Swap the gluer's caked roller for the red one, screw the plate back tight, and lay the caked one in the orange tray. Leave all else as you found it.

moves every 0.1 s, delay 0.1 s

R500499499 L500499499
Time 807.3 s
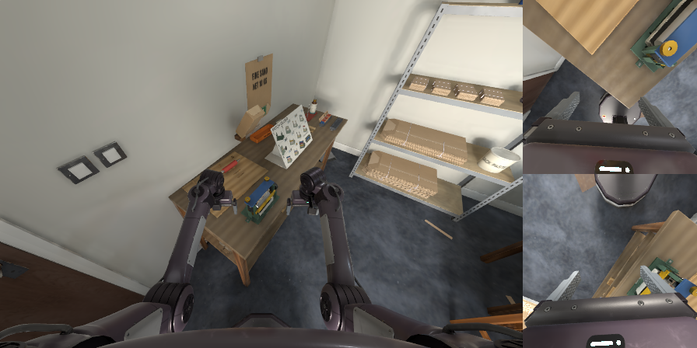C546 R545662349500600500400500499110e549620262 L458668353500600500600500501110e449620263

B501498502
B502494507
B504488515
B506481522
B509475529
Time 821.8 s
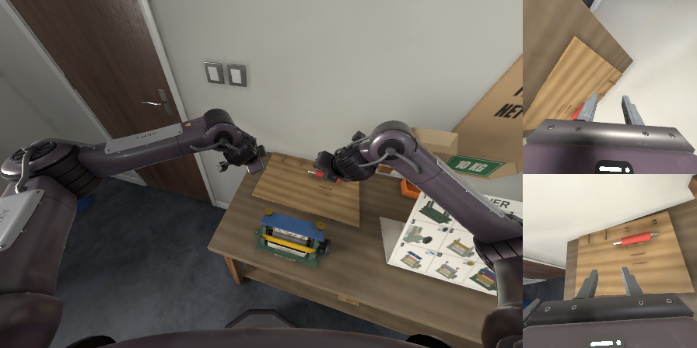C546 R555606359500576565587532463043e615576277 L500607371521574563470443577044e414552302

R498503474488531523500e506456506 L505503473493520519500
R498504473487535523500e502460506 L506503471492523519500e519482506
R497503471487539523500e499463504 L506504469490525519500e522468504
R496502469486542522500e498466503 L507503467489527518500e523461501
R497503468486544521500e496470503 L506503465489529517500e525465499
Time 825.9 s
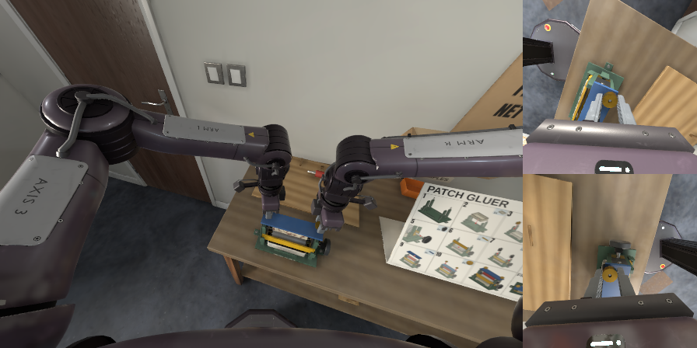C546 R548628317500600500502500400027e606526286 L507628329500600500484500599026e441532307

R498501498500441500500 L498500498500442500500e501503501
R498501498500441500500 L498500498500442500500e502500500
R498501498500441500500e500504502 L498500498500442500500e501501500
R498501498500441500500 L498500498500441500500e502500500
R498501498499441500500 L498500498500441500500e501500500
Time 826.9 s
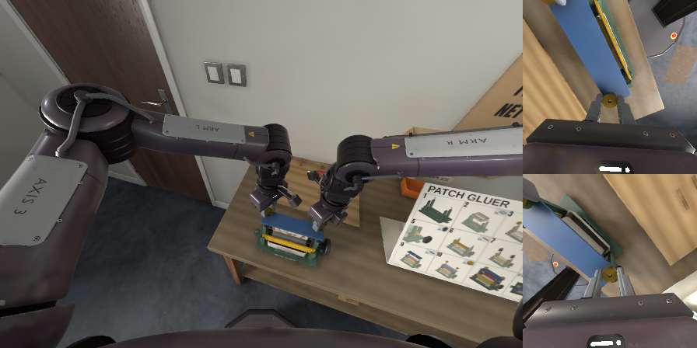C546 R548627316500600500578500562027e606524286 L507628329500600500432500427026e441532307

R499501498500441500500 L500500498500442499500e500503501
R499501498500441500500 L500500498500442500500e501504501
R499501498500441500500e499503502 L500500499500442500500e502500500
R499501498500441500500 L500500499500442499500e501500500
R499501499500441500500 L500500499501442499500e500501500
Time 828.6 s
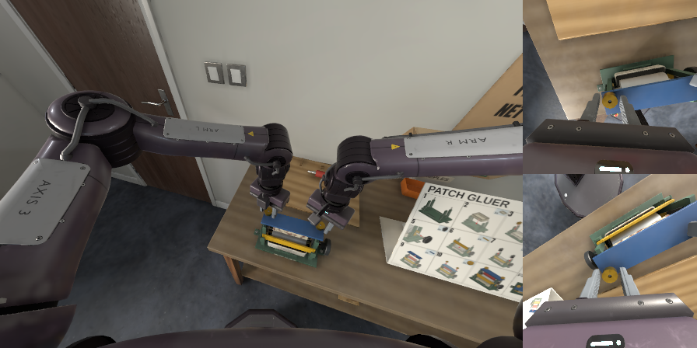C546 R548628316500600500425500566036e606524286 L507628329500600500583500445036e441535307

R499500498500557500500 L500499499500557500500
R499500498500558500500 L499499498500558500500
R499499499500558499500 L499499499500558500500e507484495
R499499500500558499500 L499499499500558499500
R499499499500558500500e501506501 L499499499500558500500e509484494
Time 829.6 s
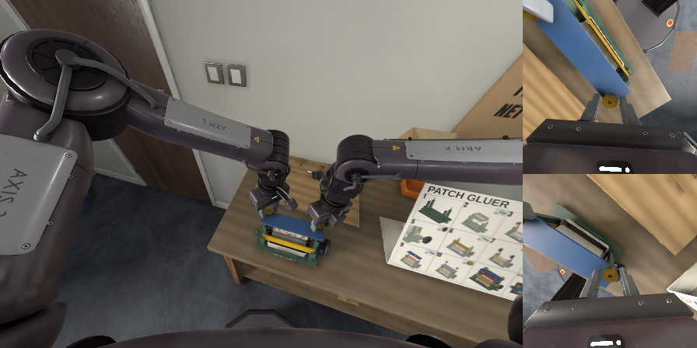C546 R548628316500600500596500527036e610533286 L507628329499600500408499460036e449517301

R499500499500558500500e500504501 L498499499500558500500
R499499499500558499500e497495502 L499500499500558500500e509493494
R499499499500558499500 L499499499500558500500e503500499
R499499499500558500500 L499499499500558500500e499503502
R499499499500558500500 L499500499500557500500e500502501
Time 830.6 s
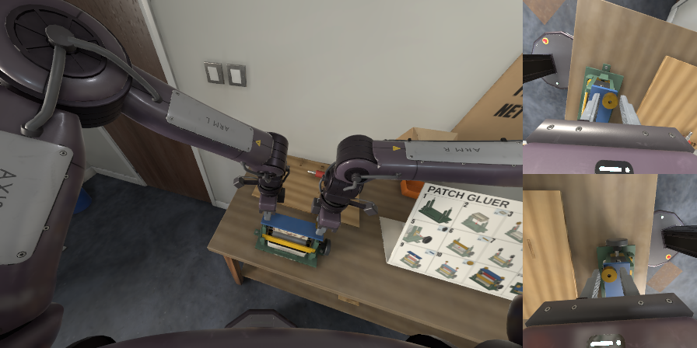C546 R548628316500600500463500407036e610534286 L507628329500600500524500597036e454512298

R499500499500558500500e496496502 L499500499500558500500
R499499499500554500500 L499499499500554500500
R499499498500534500500 L499499498500533500500
R499499498500507500500 L499499498500507500500
R499499498500477500500e498496501 L499499498500477500500e489513510
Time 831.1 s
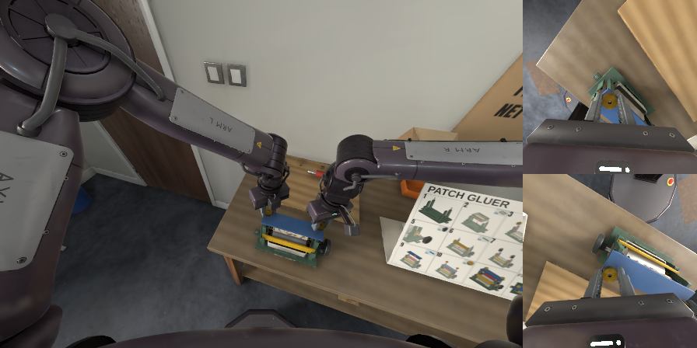C546 R548628316500600500403500476027e610534286 L507628329500600500593500537027e457509295

R499499498500453500500 L499499498500453500500
R499499498500443500500 L499499498500443499500
R499499498500442500500e496492501 L499499498500442499500
R499499498500442500500 L499499498500442499500
R499499498500442499500 L499499499500442499500
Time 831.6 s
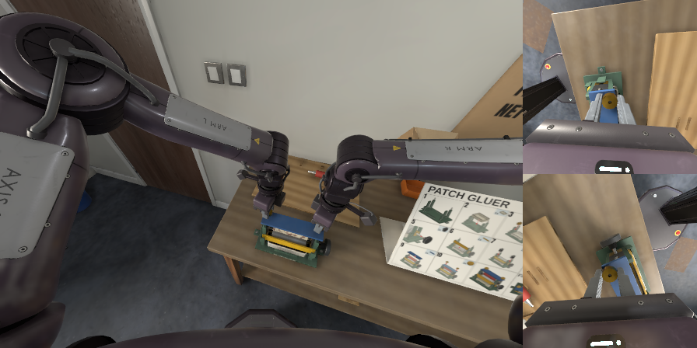C546 R548628316500600500450500414027e609531286 L507628328500600500538500592027e450516300

R499499498500442499500e496493502 L499499499500442499500
R499499498500442500500 L499499499500442499500
R499499499500442500500e495491501 L499499499500441500500
R499499499500442500500 L499499499500442500500
R499499499500442500500 L499499499500442499500e496513504
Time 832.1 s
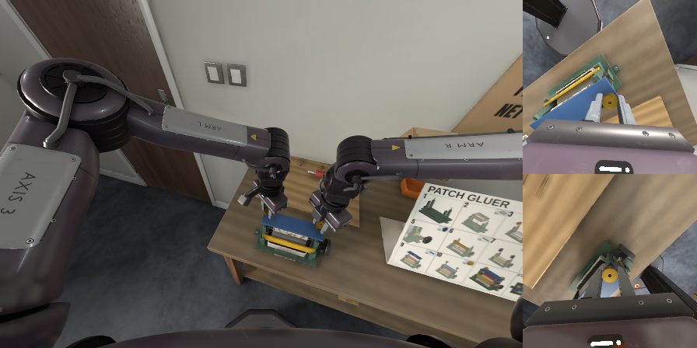C546 R548628316500600500555500416027e607527286 L507628329500600500434500575027e444526305

R499499499500442500500e499500501 L499499499500442499500
R499499499500442500500 L499499499500442500500
R499499499500442500500 L499498499500442500500e497512503
R499499499500442500500e498500502 L499498499500442499500e500504501
R499499499500442500500e501505502 L499498499500442499500e500501500
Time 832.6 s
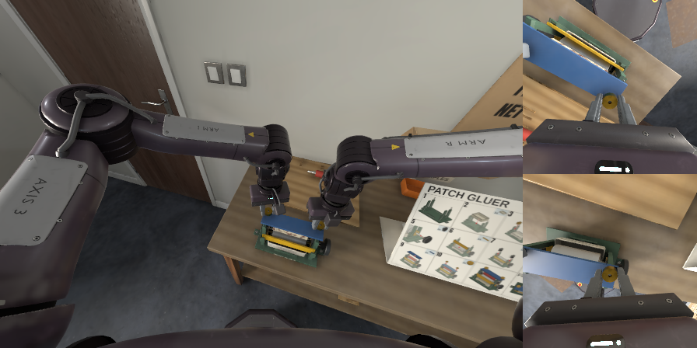C546 R548628316500600500599500512027e606525286 L507628329500600500403500474027e441532307

R498499499500442500500 L499498499500442500500e502499500
R498499499500441500500 L499498499500442500500e501500500
R498499499500442500500e500504501 L499498499500442500500e502499501
R498499499500442500500 L499498499500442500500e501503501
R498499499500442500500 L499498499500442500500e501500500
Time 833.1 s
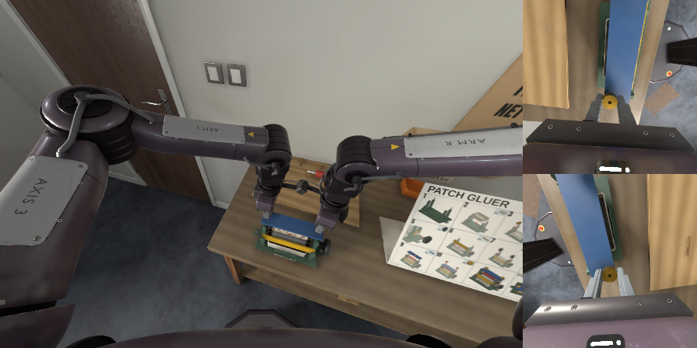C546 R548628316500600500533500594027e607525286 L507628329500600500481500402027e441532307

R498499499500442500500e500503501 L498498499500442500500e501500500
R498499498500442500500 L498498499500442500500e501500500
R498499498500446500510 L499498499500446500510
R498499498500466500509 L499498498501467500500
L499498498501488500500
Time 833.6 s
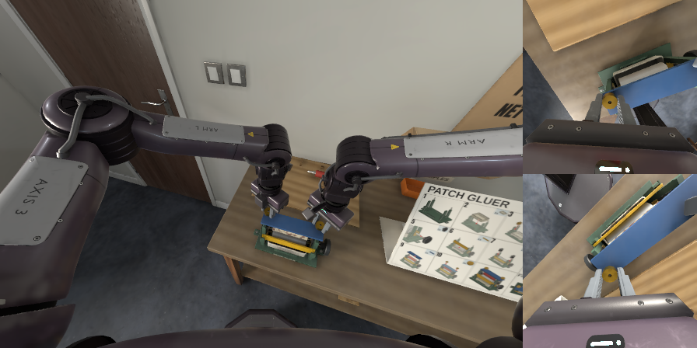C546 R548628316500600500432500573027e606525286 L507628329500600500578500437027e440534307

L499498498500498500500
hold
L499500499
hold
R499499499500500500500
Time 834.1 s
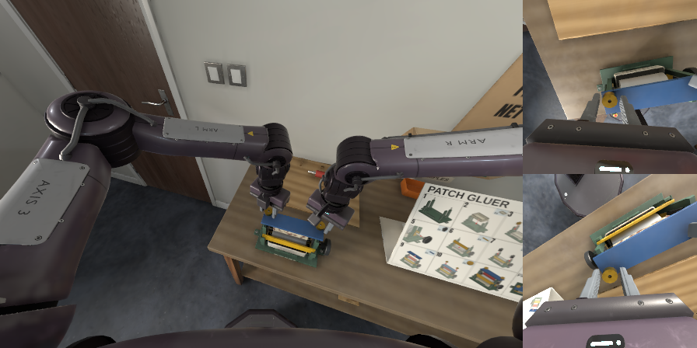C546 R548628316500600500425500566036e606524286 L507628329500600500584500446037e441535307

hold
hold
hold
R499499499500525500500 L499500499500525500500e503491498
R499499499500549500500 L499500499500549500500
R500499499500557500500 L500499499500557500500
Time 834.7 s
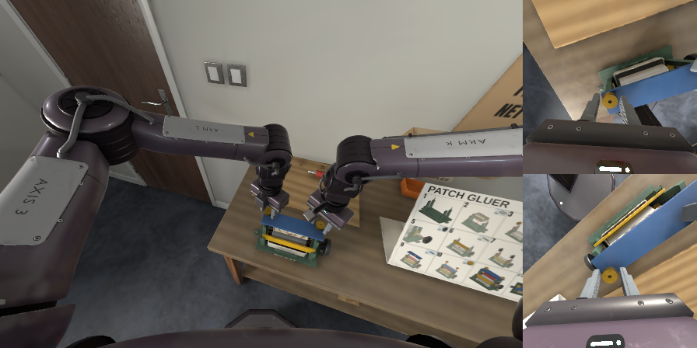C546 R548628316500600500444500583036e607525286 L507628329500600500567500425037e441533307

R500499499500558500500 L499499499500558500500e507485496
R499500499500558500500 L499499499500558500500
R498500499500558500500 L499499499500558500500
R499499499500558500500e500506502 L499499499500558500500e509484494
R499499499500558499500 L499499499500558500500
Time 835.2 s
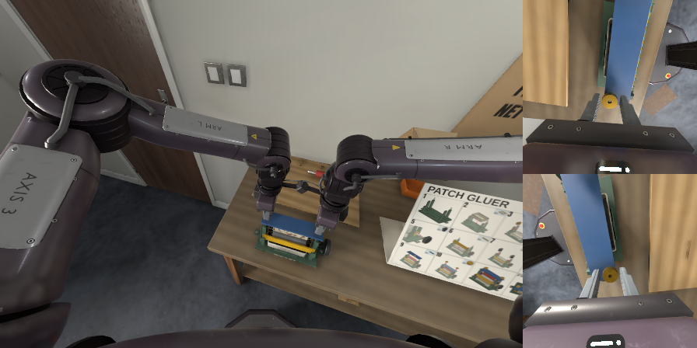C546 R548628316500600500549500587036e609531286 L507628329500600500463500407037e444525304

R499499498500558499500 L499499499501558500500
R499499499501558500500 L499499499500558499500e511485492
R499499499501558500500e501505500 L499499499500558500500
R499499499500558500500e499501501 L499499498500558500500
R499499499500558500500e496495502 L499499499500558500500
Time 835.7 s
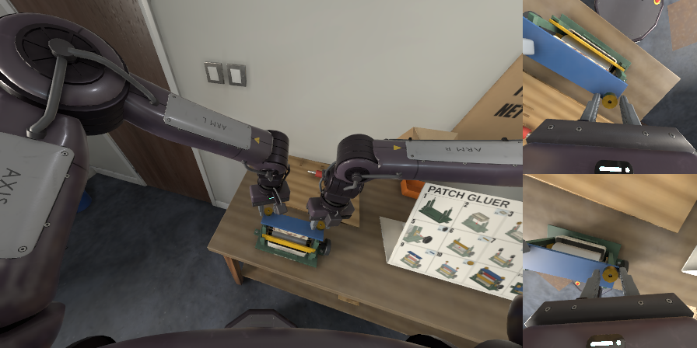C546 R548627316500600500600500494036e610533286 L507628329500600500400500492037e450515300

R499499499500558500500 L499499499500558499500e507493496
R499499499500558500500 L499499499500558499500e501500500
R499500499500558500500e499503502 L499500499500557500500e499504502
R500500499500558500500e497496502 L499500499501557500500e502501500
R499499499500558500500 L499499499501558500500e503499499
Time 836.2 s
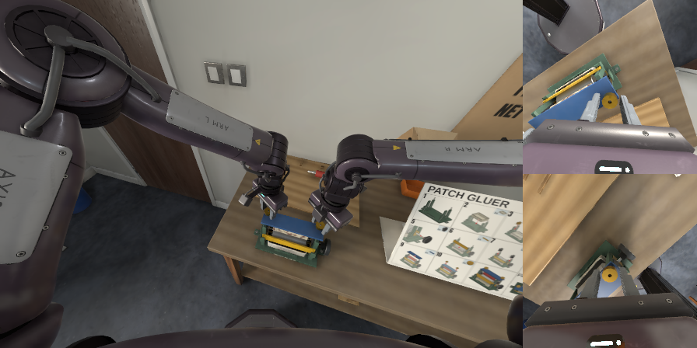C546 R548628316500600500539500408036e610533286 L507628329500600500448500586037e453512298

R499499498500558500500 L499499499500558500500e501502501
R499499498500558500500 L499499498500558500500e499504502
R499499499500558500500e497496502 L499499499500558500500e501502501
R499499500500558500464 L499500499500558500464e502501500
R499499499500558500500e499501502 L499500499500558500500e503500500
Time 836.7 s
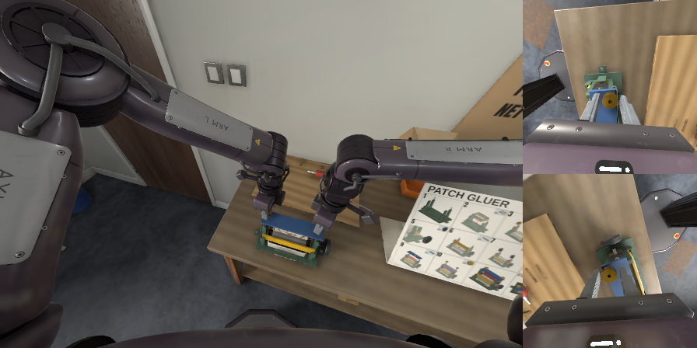C546 R548628316500600500435500424036e610533286 L507628329500600500554500584037e453511297

R499500498500554500500 L499499498500555500500
R500499499500534500500 L499499499500534500500
R498499498500508500500 L499499499500507500500
R498499498500477500500 L499499499500477500500
R498499498499453500500e497493501 L499499499500453500500
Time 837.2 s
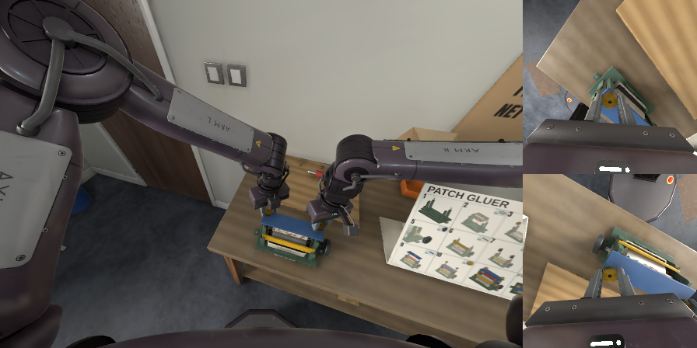C546 R548628316500600500404501471027e610535286 L507628329500600500591500542027e455510296

R499499498499443500500 L499499499500443500500
R499499498500441500500 L499499499500442500500
R499499498500442500500e498493500 L499499499500442500500
R499499498500442500500 L499499499500442500500
R499499498500442500500 L499499499500442500500
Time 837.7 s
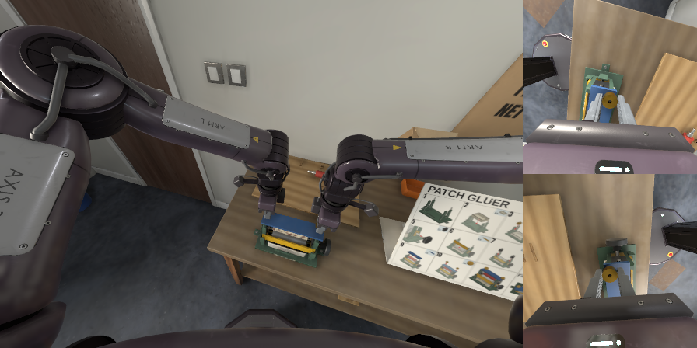C546 R548628316500600500480500402027e609531286 L507628329500600500506500600027e448517301

R499499498500442500500e495492501 L499499499500442499500
R499499498500442500500 L499499499500442499500
R499499499500442500500 L499499499500442499500
R499499499500442500500e494492502 L499499499500442499500e496512504
R499499499500441500500 L499499498500442499500
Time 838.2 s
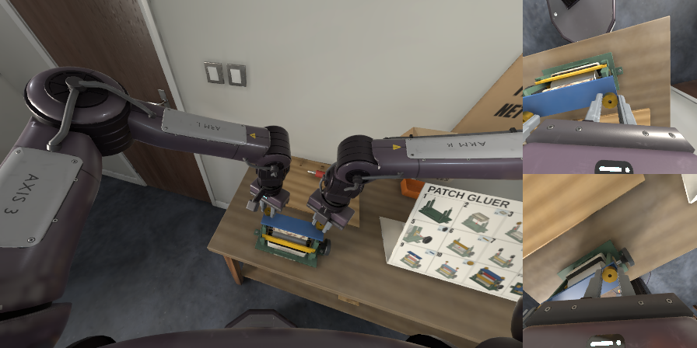C546 R548628316500600500579500439027e608527285 L507628329500600500413500549027e443527305

R499499499500442500500e498500502 L499499498500442499500e496513503
R499499499500442500500 L499499498500442499500
R499499499500442500500 L499499498500442499500e497512503
R499499499500442500500e497499502 L499499498500442499500e501501500
R499499499500442500500e500505502 L499499498500442499500e501499500
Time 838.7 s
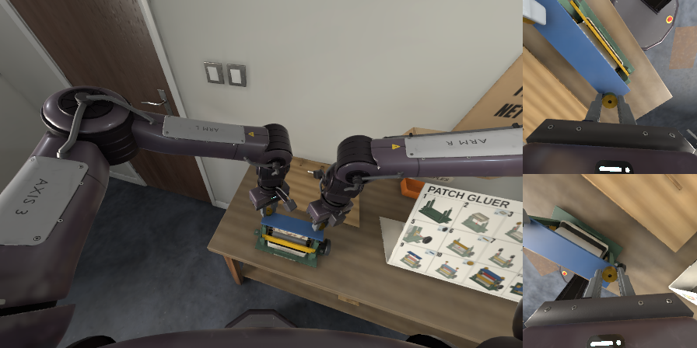C546 R548628316500600500590500544027e606525285 L507628329500600500417500444027e441533307

R499499499500442500500 L499499499500442499500e500500500
R498499499500442500500 L499499499500442499500e500500500
R498499499500442500500e501504501 L499499499500442499500e500501501
R498499499500442500500 L499499499500442499500e500501500
R498499498500442500500 L499499499500442500500e500503501
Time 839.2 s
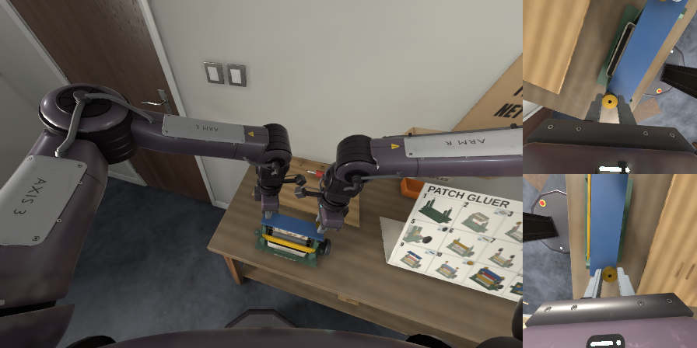C546 R548627316500600500501500600027e606525286 L507628329500600500514500401027e441532306

R498499498500441500500 L499499499500442500500e501500500
R498499498500445500510 L499499499500446499510e501501500
R498499498500467500500 L499499499500467500509
R498499498500489500500 L499499499500488500500
hold
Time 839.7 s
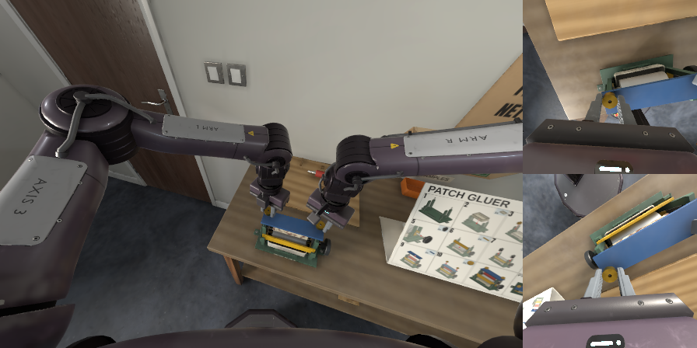C546 R548627316501600500425500566027e605522285 L507627329500600500583500445027e441532307

hold
hold
hold
hold
R500499499500525500500 L499499498500525500500
R500499499500549500500 L499499498501550500500e505487497
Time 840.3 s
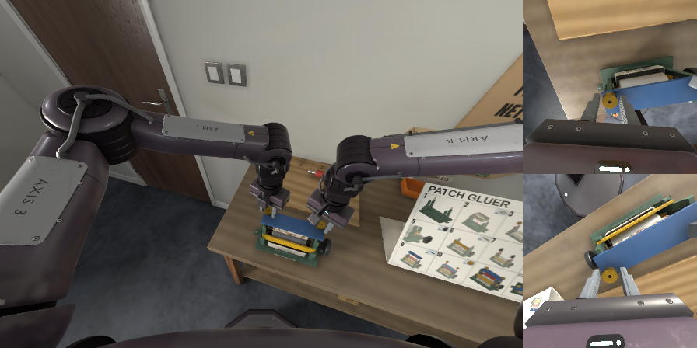C546 R548627316500600500428500570037e605522285 L507627329500600500581500441036e441533307

R500499499500557500500 L499499499501557500500
R499499499500558500500 L499499499500558500500
R499500499500558500500 L499500499500558500500e508484495
R499500499500558500500 L499499499500558500500
R499499499500558499500e501506502 L499499499500558500500
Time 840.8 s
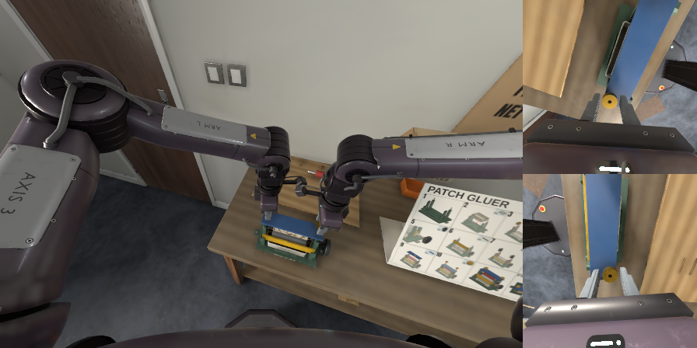C546 R548628316500600500529500596037e608528286 L507628329500600500485500401036e444525304

R499499499500558499500 L499499499500558500500
R499499499501558500500 L498499499500558500500e512484492
R499499499501558500500 L499499499501558500500
R499499499500558500500e500505502 L499499499501558500500
R499499499500558500500 L499500498500558500500
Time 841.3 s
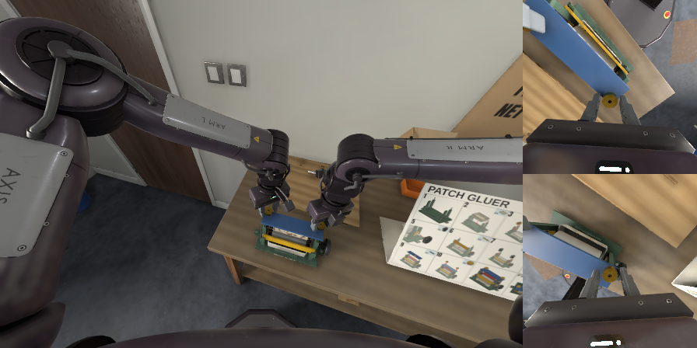C546 R548627316500600500599500516037e609532286 L507627329500600500404500471036e449516300

R499499499500558500500 L499499499500557500500
R499500499500558500500e499502502 L499499499500558500500e506496496
R499500499500558500500e496494502 L499499499500558500500e501501500
R499499499500558499500 L499500499500558500500e500502501
R499499499500558500500 L499500499500558500500e501502501
